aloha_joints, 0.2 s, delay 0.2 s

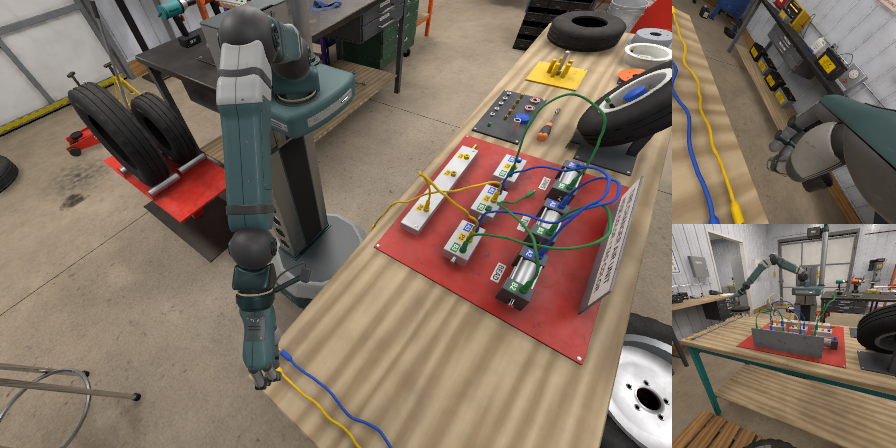R joints 52 57 77 -1 0, 520 -574 975, 11 -15 -98, 60 -78 18, 4, tips 15 37 124, 24 56 125, 6 57 125. Torso joints 738. Base. Camera 737 -576 1570, -45 44 -78, 77 63 -8
[0.916, 0.990, 1.343, -0.021, -0.001, 0.04, 0.015, 0.037, 0.124, 0.024, 0.056, 0.125, 0.006, 0.057, 0.125, 0.738, 0.000, 0.000, 0.000]

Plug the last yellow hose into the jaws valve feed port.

[0.834, 1.231, 0.994, 0.091, 0.000, 0.04, 0.015, 0.037, 0.124, 0.024, 0.056, 0.125, 0.006, 0.057, 0.125, 0.738, 0.000, 0.000, 0.000]
